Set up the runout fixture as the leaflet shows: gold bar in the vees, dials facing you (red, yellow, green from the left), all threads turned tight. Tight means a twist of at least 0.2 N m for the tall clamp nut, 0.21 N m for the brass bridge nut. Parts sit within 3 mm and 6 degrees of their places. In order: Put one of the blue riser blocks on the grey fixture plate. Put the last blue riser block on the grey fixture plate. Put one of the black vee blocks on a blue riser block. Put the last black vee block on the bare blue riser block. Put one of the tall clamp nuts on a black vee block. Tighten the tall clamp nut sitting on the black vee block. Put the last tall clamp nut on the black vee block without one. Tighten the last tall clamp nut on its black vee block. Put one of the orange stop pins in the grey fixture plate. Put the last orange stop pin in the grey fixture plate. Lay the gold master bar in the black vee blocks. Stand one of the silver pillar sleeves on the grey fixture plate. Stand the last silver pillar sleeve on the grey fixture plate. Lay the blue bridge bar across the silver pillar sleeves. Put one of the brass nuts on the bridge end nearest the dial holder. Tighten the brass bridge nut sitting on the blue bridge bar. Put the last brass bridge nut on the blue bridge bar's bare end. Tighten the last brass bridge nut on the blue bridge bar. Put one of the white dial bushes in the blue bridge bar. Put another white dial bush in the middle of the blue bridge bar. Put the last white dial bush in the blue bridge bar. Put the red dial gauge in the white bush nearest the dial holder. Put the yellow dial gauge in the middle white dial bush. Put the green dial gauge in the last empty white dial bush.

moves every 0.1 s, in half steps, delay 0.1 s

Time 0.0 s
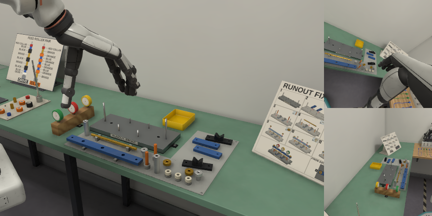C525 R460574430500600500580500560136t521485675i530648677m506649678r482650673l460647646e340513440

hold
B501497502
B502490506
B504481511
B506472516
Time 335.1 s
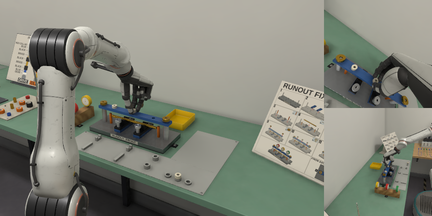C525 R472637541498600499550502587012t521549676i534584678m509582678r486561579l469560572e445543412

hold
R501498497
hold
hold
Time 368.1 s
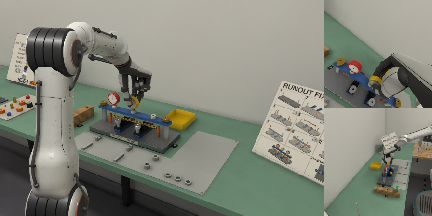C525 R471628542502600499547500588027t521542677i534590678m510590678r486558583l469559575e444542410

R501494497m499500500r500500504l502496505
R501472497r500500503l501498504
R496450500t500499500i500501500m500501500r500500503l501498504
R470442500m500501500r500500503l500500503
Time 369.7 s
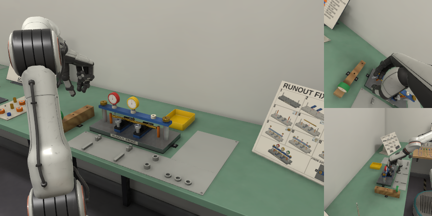C525 R411617544501600500549500587029t521542677i534591678m509592678r486557594l469556584e432544414

R409538502
R425548502499500503500
R446552501
R469548498
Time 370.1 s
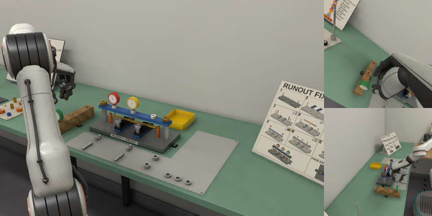C525 R393627544500600500550500587029t521541677i534591678m509592678r486557594l469556584e426547420

R486540497
R497522499
R501506497
hold
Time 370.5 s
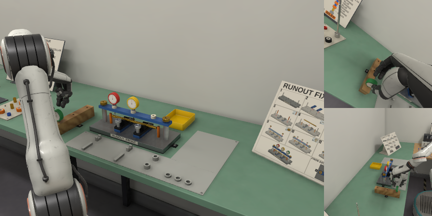C525 R390635544500600500550500587029t521541677i534591678m509592678r486557594l469556584e423548422

hold
R502512499
R502526499500498500500
R502530499
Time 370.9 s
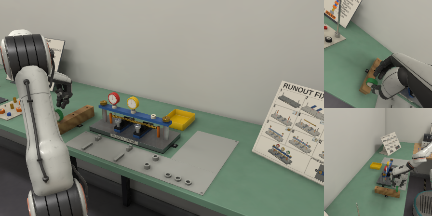C525 R390635544500600500550500587029t521542677i534591678m509592678r486557594l469556584e423548422

R501526497
R501520497
R499512498
R501504497
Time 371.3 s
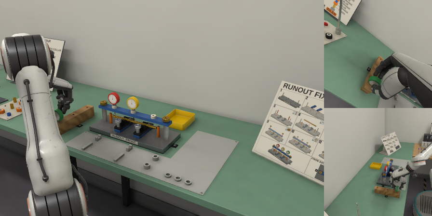C525 R390642544500600499549501587029t521542677i534591678m509592678r486557594l469556584e423549424

R501502497
hold
Rt500503500i500497500m500497500
Rt500506500i500495500m500495500
Ri500495500m500495500
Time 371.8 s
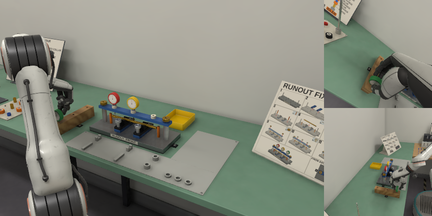C525 R390643544500600500549501587028t521542677i534591678m509592678r486557594l469556584e423549424

Rt500505500i500495500m500495500
Rt500505500i500495500m500495500
Rt500502500i500497500m500495500
Rt500504498i499497499m500499499
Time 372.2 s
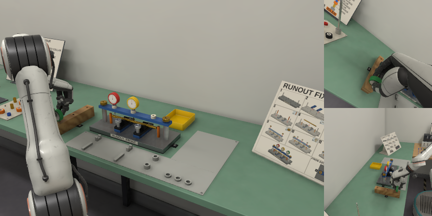C525 R390643544500600500549501587016t521548677i534585678m509585678r486557594l469556584e423549424

Rt501513496i498494498m500496498r500500497l501500498
Rt502522493i498491497m499492496r500500496l501501496
Rt503523492i498489496m499490495r500500496
R502494499m499489495r500500496l501501496
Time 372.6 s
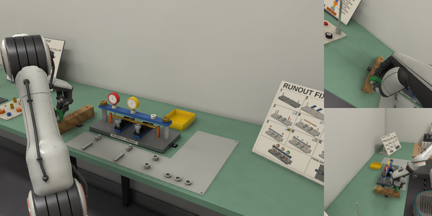C525 R390643544500600500549501587014t521549676i533584678m509584678r486557592l470556583e423549424

R502476499i498488496r500500496l501501497
R501454497r500501496l501501497
R503426497r500501496l500501497
R509408496
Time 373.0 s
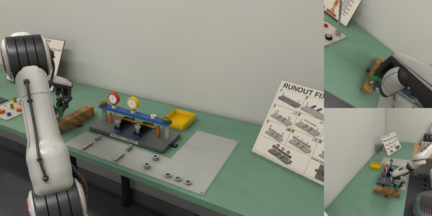C525 R390638545500600500549500587012t521550676i534583678m508584678r486557586l470557578e423548423

R536408493r499501496l500501497
R564418488
R587438485r499501497l500501497
R595456483
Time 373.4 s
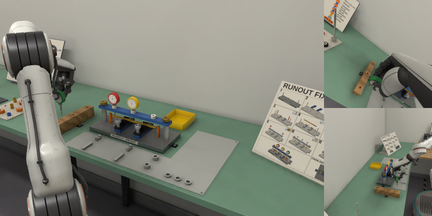C525 R397619543500600500549500587012t521550676i534583678m508584678r486559582l470559574e427545417

R601470483r500502498
R605478481
R607486481
R607492481
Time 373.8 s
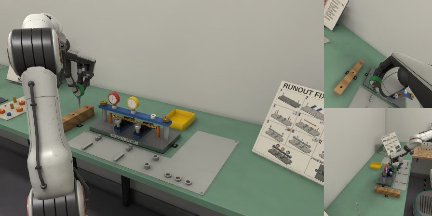C525 R419612540499600500549501587012t521550676i534583678m508584678r486560580l469559572e435542409

R605496481501502497500
R607498481
R609498480
R609498480
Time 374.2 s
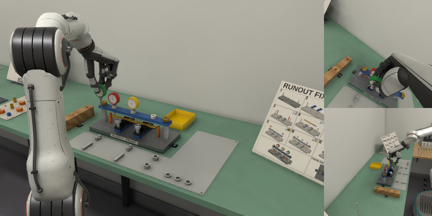C525 R442612537499600500549501587012t521550676i534583678m508584678r486560579l469559572e439540402

R605498481
R607498481
R607496481
R607496481
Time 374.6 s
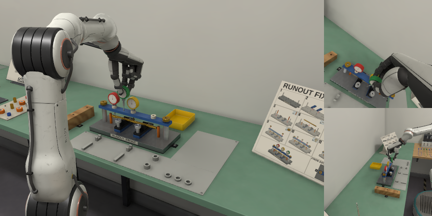C525 R466612533499600500549501587012t521550676i534583678m508584678r486560579l469559572e442540399

R596498481502502499500
R584498484
R564500488
R542504491
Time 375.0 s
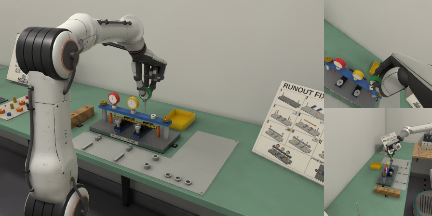C525 R485612530498600500549500587012t521550676i534583678m508584678r486560579l469559572e445540400

R519504494
hold
Rt502521494r499501500
R499496498501500497500
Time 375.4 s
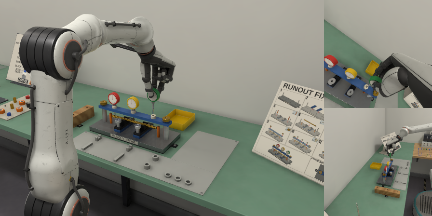C525 R493613529499600501550500587012t521550676i534583678m508584678r486560579l469559572e446540400

hold
hold
hold
R499502498500502500500
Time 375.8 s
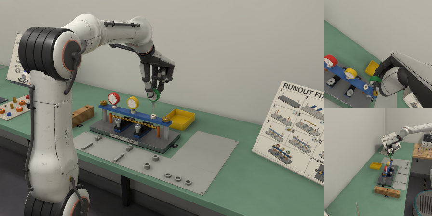C525 R493613529500600501550499587012t521550677i534583678m508584678r485561580l469559572e446540400

R497506499499502498500
R497508499499502498500
R501508497
R501508497
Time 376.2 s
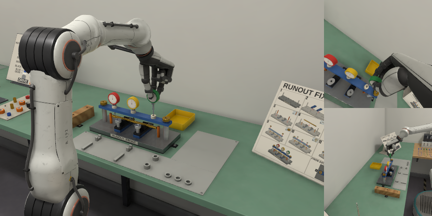C525 R493614529501600500551499586012t521550677i534583678m508584678r485561580l469559572e446540400

R501508497
R499508498
R499508498
R499508498
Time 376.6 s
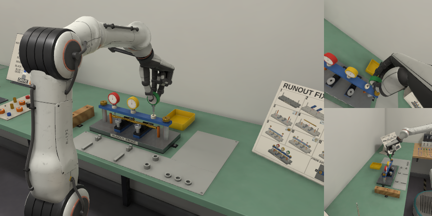C525 R493617529501600500551499586012t521550677i534583678m508584678r485561580l469559572e446540401

R501508497
R501508497
R501508497
R499508498
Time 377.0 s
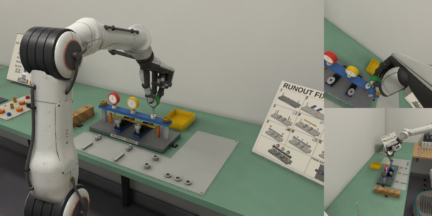C525 R493619529501600500551499586012t521550677i534583678m508584678r485561580l469559572e446540401

R499506498
R501506497
R501508497
R501510497
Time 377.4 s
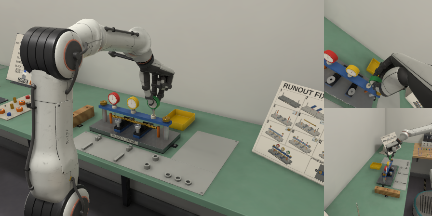C525 R493621529501600501551499586012t521550677i534583678m508584678r485561580l469559572e446540401

R499508498
R499508498
R499508498
R501508497
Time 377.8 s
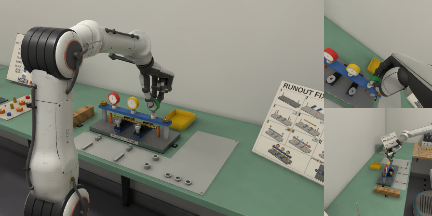C525 R493624529501600500551499586012t521550677i534583678m508584678r485561580l469559572e446540402

R501508497
R501508497
R499508498
R499508498
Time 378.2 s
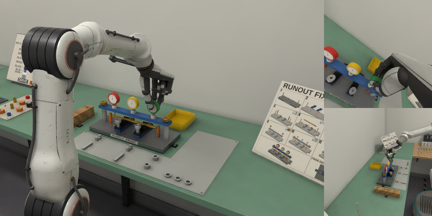C525 R493626529501600500551499586012t521550677i534583678m508584678r485561580l469559572e446540402

R501508497
R501504497
hold
hold
R501498497
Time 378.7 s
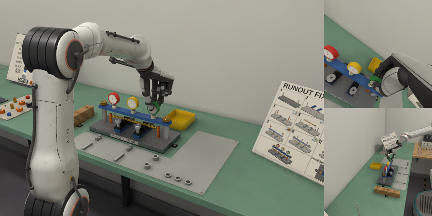C525 R493627529501600501551499586012t521550677i534583678m508584678r485561580l469559572e446540402

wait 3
Rt501513496i499493498m500494498
Rt500502500i500499500m500499500
Rt500499500i500501500m500501500
Rt500499500i500501500m500501500
R499500498t500499499i500502499m500502499r501500500l499500500
Rt500498500i500503500m500502500
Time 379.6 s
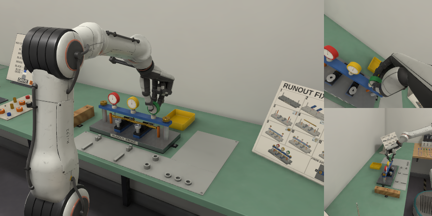C525 R493627529501600500551499586016t520548677i534585679m509585678r485561580l469559572e446540402

Rt500494500i500506500m500506500r501499502l500498503
Rt501495500i500504500m500504500r501495505l500499505
Rr500497508l501498508
Rt501500500r499499506l501499505
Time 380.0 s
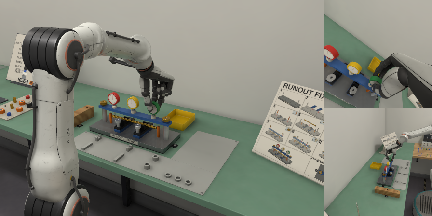C525 R493627529501600500551499586026t521543677i534590678m509590678r487559582l468558575e446540402

R501490497r499499505l501500504
R501468497r500500503l501500502
R498440494r500500503l501500502
R492418486r500500503l500500502
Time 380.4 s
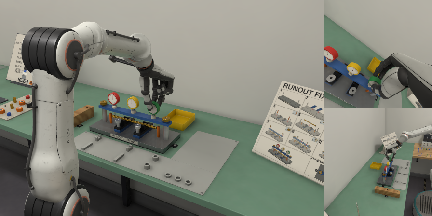C525 R493624529501600501551499586027t521543677i534590678m509591678r486556590l469557581e446540402

R484414472r500500503l500499502
R474436454499500503500
R470468445l501499501
R473490451497500503500
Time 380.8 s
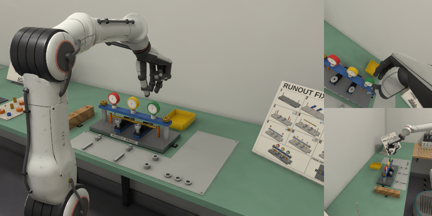C525 R490608524500600501551499586026t521543677i534590678m509591678r486557593l469556584e443539394

R481500467
R491504484
R498502494
hold
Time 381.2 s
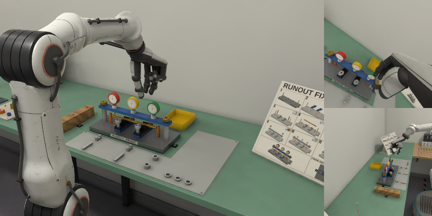C525 R485607516499600500551500586026t521543677i534590678m509591678r486557593l470556584e441539387

hold
hold
hold
hold
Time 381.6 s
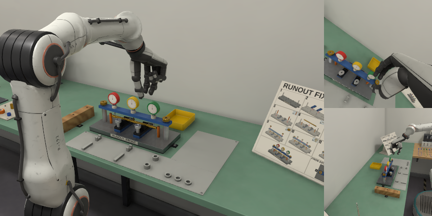C525 R485608516499600500551501586026t521543677i534590678m509591678r486557594l470556584e441539387

hold
hold
hold
hold
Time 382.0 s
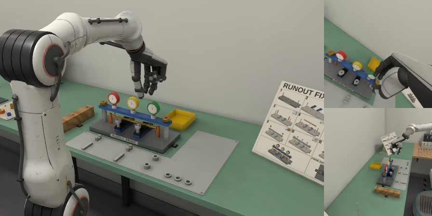C525 R485608516499600500551501586026t521543677i534590678m509591678r486557594l470556584e441539387

hold
hold
hold
hold
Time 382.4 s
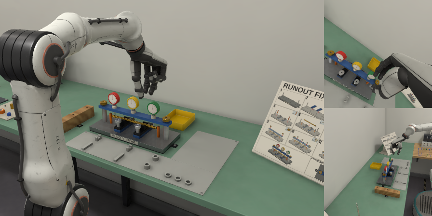C525 R485608516499600500551501586026t521543677i534590678m509591678r486557594l470556584e441539387

done
